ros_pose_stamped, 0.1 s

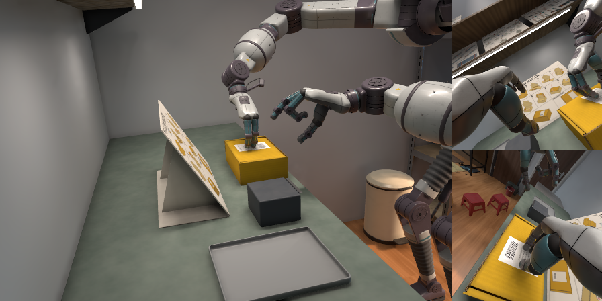R 758 -163 99, 2 1 -100, 11 99 1, 25, tips 22 35 154, 29 81 155, 6 81 155. L 708 70 204, 69 -18 -70, -68 17 -71, 58, tips 21 -5 153, 22 -111 155, 9 -54 93. Base. Camera 1119 1006 489, -21 -92 -32, -97 25 -8
right_pose: {position: {x: 0.7579, y: -0.1630, z: 0.0994}, orientation: {x: 0.054, y: 0.999, z: 0.005, w: 0.009}}
right_gripper: {position: 0.0255}
right_thumb: {thumb_x: 0.0221, thumb_y: 0.0351, thumb_z: 0.1538}
right_index: {index_x: 0.0294, index_y: 0.0809, index_z: 0.1547}
right_middle: {middle_x: 0.0057, middle_y: 0.0810, middle_z: 0.1546}
left_pose: {position: {x: 0.7080, y: 0.0702, z: 0.2043}, orientation: {x: -0.569, y: 0.726, z: -0.306, w: 0.235}}
left_gripper: {position: 0.0577}
left_thumb: {thumb_x: 0.0214, thumb_y: -0.0046, thumb_z: 0.1533}
left_index: {index_x: 0.0216, index_y: -0.1111, index_z: 0.1546}
left_middle: {middle_x: 0.0087, middle_y: -0.0542, middle_z: 0.0930}
base: {forward: 0.0000, left: 0.0000, turn_left: 0.000}

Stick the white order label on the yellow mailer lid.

right_pose: {position: {x: 0.7566, y: -0.1629, z: 0.0947}, orientation: {x: 0.054, y: 0.998, z: 0.007, w: 0.007}}
right_gripper: {position: 0.0251}
right_thumb: {thumb_x: 0.0240, thumb_y: 0.0351, thumb_z: 0.1539}
right_middle: {middle_x: 0.0057, middle_y: 0.0811, middle_z: 0.1542}
left_pose: {position: {x: 0.7084, y: 0.0698, z: 0.2042}, orientation: {x: -0.569, y: 0.726, z: -0.306, w: 0.235}}
left_gripper: {position: 0.0579}
left_thumb: {thumb_x: 0.0214, thumb_y: -0.0051, thumb_z: 0.1533}
left_index: {index_x: 0.0216, index_y: -0.1110, index_z: 0.1546}
left_middle: {middle_x: 0.0087, middle_y: -0.0542, middle_z: 0.0931}
base: {forward: 0.0000, left: 0.0001, turn_left: 0.000}
